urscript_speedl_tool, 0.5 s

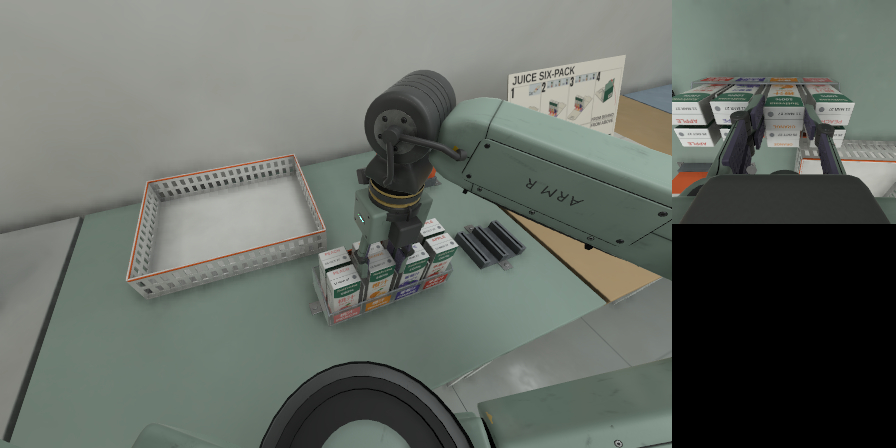R 72 368 249, 0 100 0, -93 0 -36, 47. Base. Head 15 48. Camera 1323, 0 74 67, 100 0 0

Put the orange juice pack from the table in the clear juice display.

speedl(in_tool([0.000, 0.001, 0.019, 0.00, 0.00, 0.00]), a=5)
rq_move(161)
set_base([0.000, 0.000, 0.000])
set_head([0.00, 0.00])
